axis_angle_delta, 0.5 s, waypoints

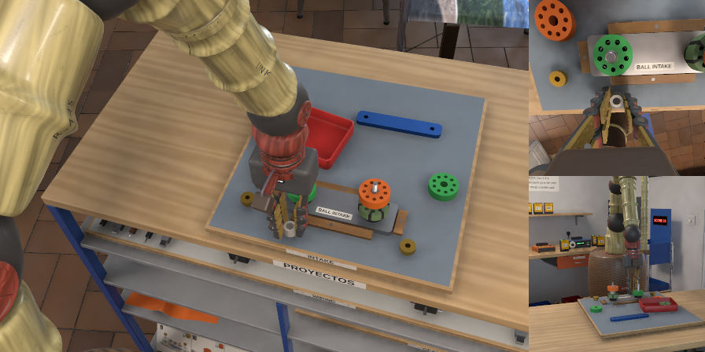R 493 -22 47, 0 0 -100, 11 -99 0, 20. Camera 9 -295 868, 53 34 -78, 44 -90 -9

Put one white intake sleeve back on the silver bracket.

position: 3.6 0.6 10.0; rotation: -0.07 0.46 0.88 0.3; gripper: 1.3
